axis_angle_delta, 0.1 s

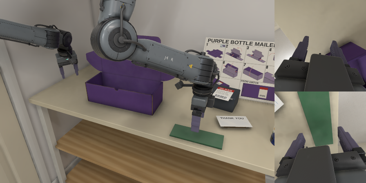R 155 -414 76, 0 0 -100, -100 -1 0, 90. L 226 274 132, 18 18 -97, 79 -61 3, 60. Base. Camera -533 -510 567, 78 40 -47, 44 -90 -3

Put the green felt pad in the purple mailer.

right position: 0.0 -0.4 -3.5; rotation: -0.83 0.15 0.54 0.1
left position: 0.0 0.0 0.0
